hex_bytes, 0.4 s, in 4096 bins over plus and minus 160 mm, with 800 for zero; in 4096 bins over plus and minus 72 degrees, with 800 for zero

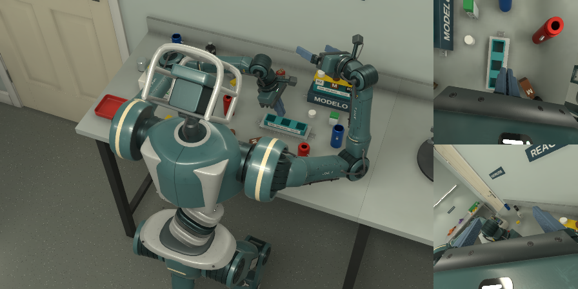R 241 1186 1343, -56 20 81, 80 39 46, 110. L 150 1458 1342, 34 94 -10, -48 8 -87, 2. Base. Camera 2424, -4 77 64, 100 5 0

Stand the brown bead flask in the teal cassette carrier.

8008008008008008000006E39977D48B1818C1A948800800800
